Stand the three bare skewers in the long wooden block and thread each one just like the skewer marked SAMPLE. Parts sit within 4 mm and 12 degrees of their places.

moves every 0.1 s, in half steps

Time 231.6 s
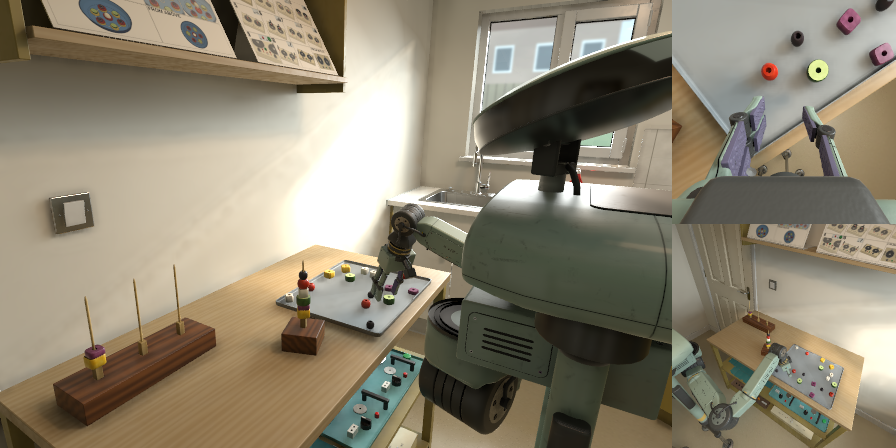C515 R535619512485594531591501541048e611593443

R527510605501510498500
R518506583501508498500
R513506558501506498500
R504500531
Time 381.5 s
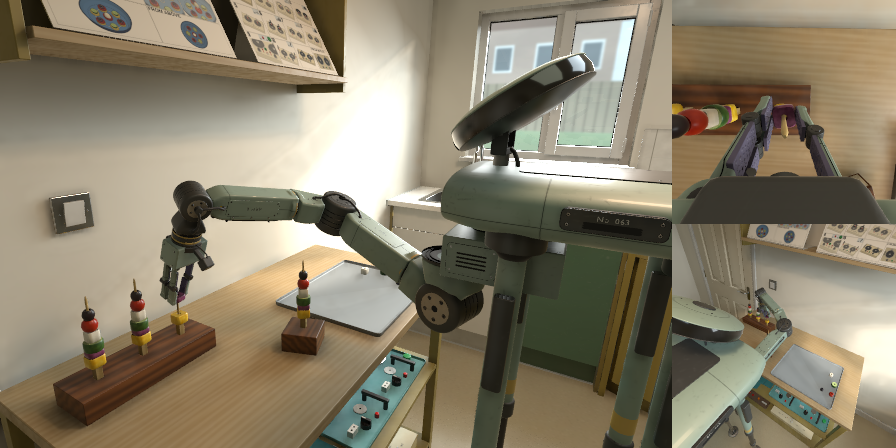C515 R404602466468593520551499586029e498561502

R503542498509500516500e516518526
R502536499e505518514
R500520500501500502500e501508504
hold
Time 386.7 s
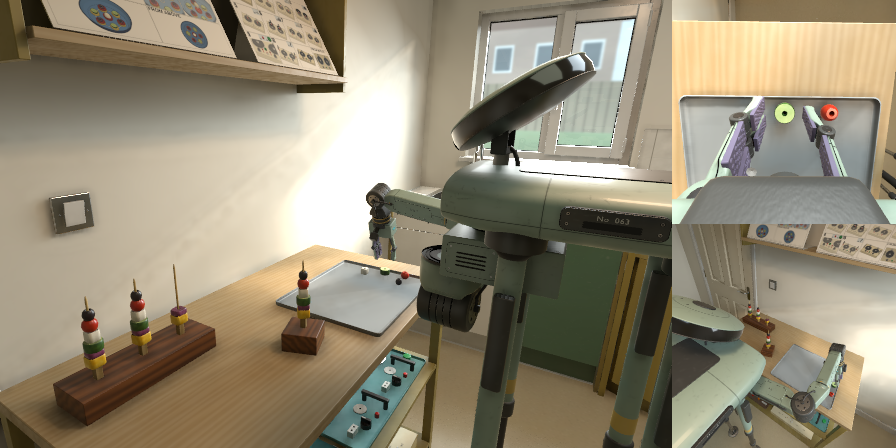C515 R544620593517594529586500449049e605576522

hold
R499516498
R499532498
R499546498
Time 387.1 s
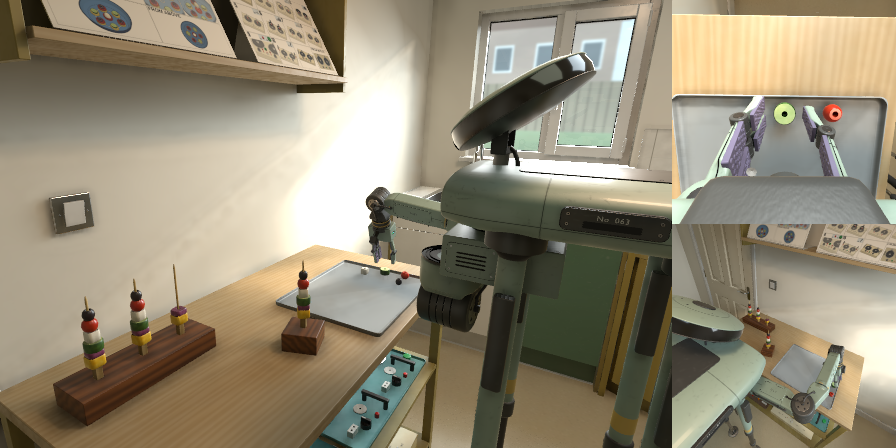C515 R544624593517594530586500450049e605578522

R499548498
R500542500
R500530500
R500516500
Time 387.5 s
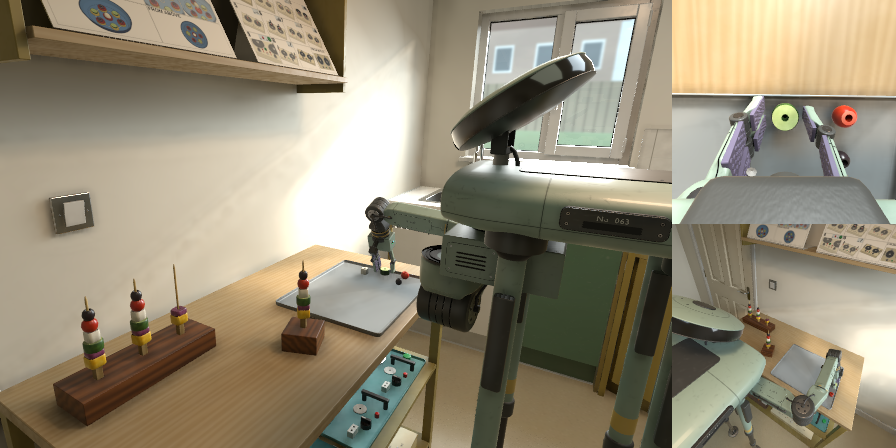C515 R544633593517594530586500450049e606582522

hold
hold
R500500500500500500481
hold
hold
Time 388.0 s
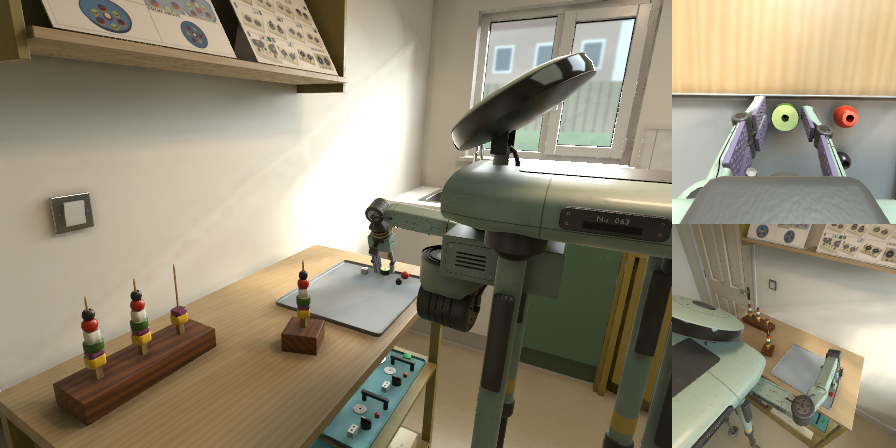C515 R544633593517594530586500450042e606582522

hold
hold
hold
hold
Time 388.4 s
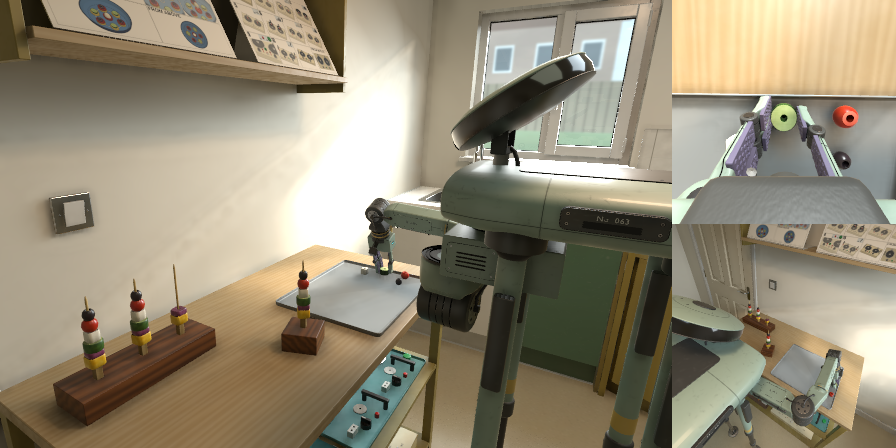C515 R544633593517594530586500450032e606582522

R500498500500500500497
R500498500500500500497
R500500500
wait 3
R500476500500498500500
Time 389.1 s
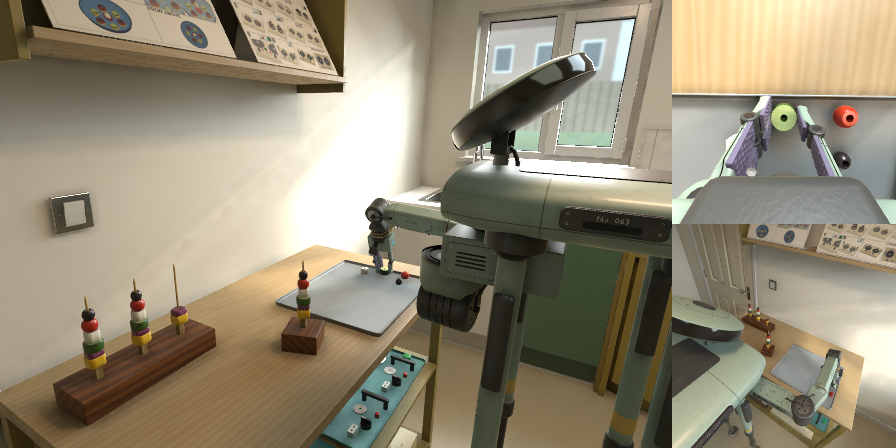C515 R544633593517594530586500450031e606582522

R498450497500494500500
R486428488500490500500
R472422474500486500500
R450436454500480500500e490476500
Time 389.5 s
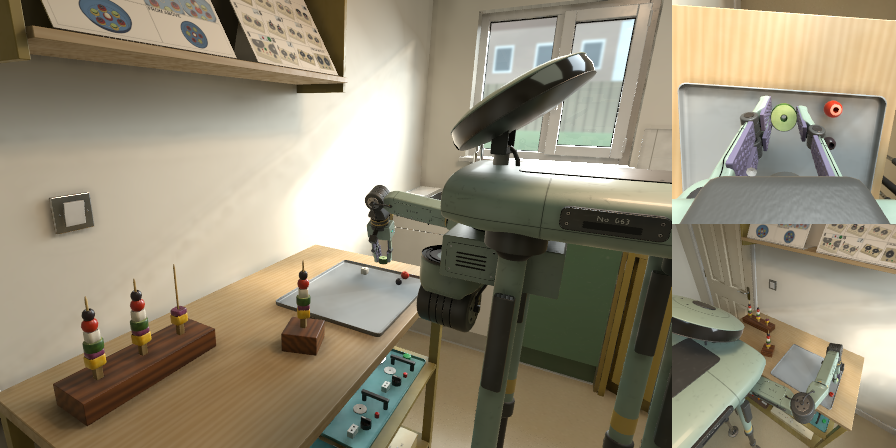C515 R541619590515594531590500456031e606575521

R432456438500476500500
R423472432499476498500
R421474431499476498500
R422474428500476500500
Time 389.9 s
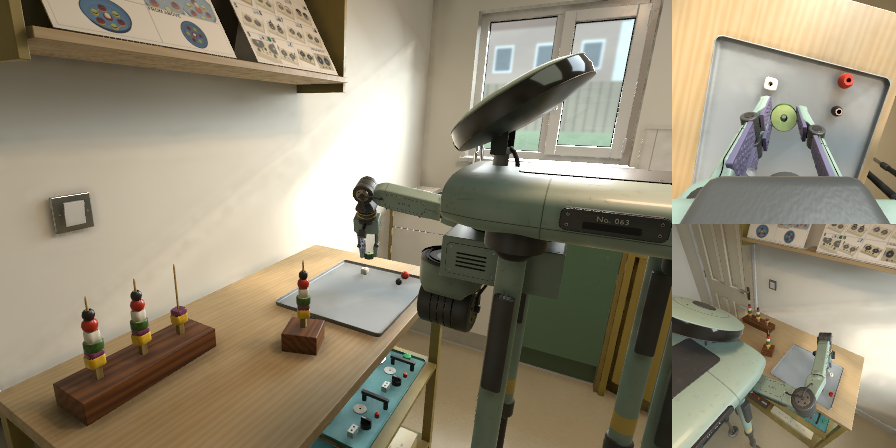C515 R525612576510594533596500472031e601571523

R422472428500476500500
R421474431498476501500
R421474431498476501500
R421474431500476500500
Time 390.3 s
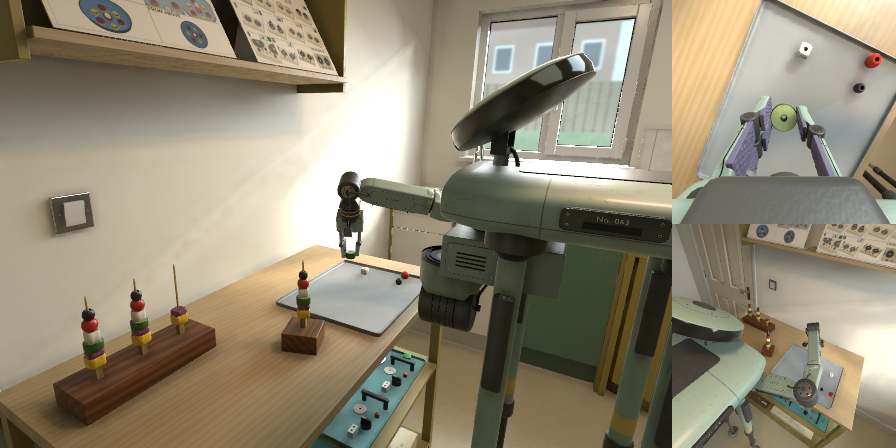C515 R510606563504594535599500488031e593567525

R424474431500476500500
R422474428498474501500
R420474429498474501500
R424476431498476501500
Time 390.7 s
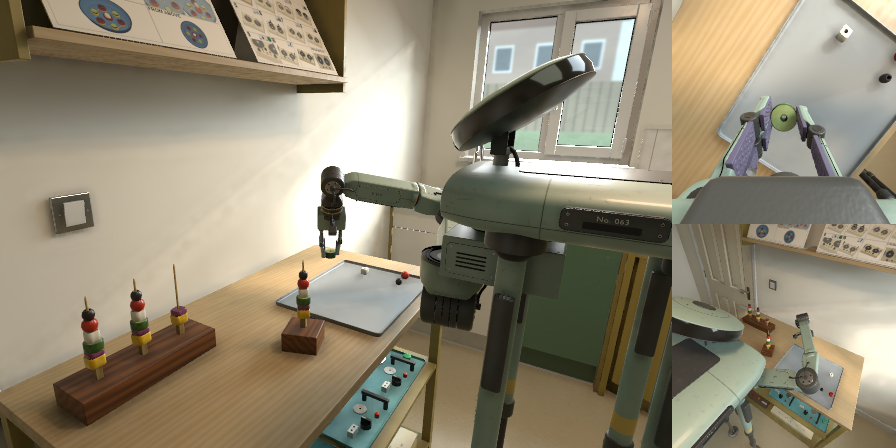C515 R494601548498594535600500506031e582562527

R423474429500476500500e431488510
R423474429500476500500e426486506
R423474432500476500500
R421472431498476501500
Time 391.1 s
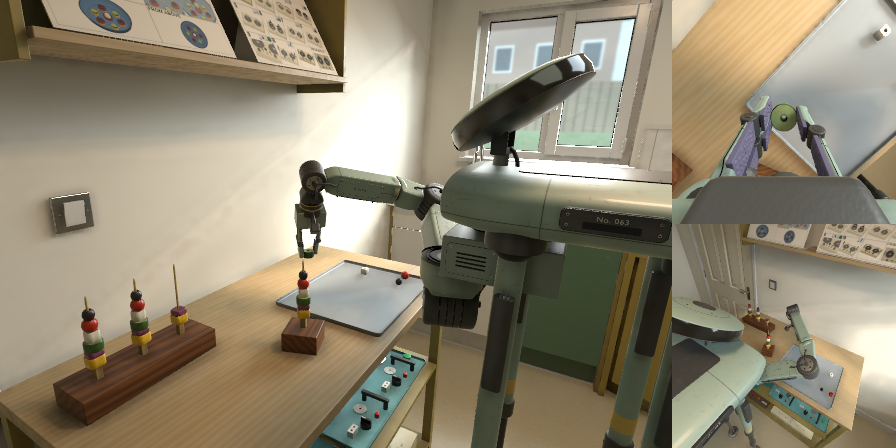C515 R475594531491594534597499526031e566558528

R423474429498476501500
R423474429500476500500
R424474431500476500500
R421474431498474501500
